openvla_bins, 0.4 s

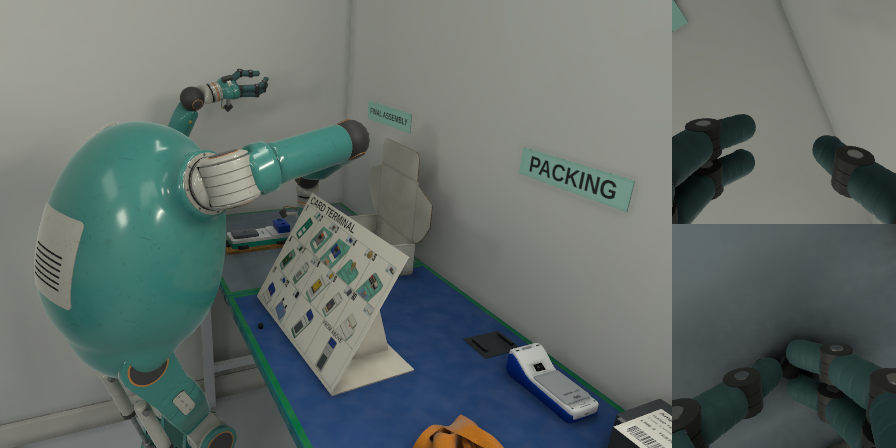R -89 83 1586, -3 94 35, 10 -35 93, 2, tips 0 -10 146, 12 10 146, -12 9 147. L -245 -465 1680, 79 -39 47, -60 -68 43, 33, tips 0 26 146, 12 -24 147, -12 -25 147. Base. Camera 659, 4 -93 -35

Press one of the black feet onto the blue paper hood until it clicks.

129 117 124 128 128 128 0 128 128 128 128 128 128 128 128 128 128 128 128 128 128 128 67 128 128 128 128 128 128 128 128 128 128 128 128
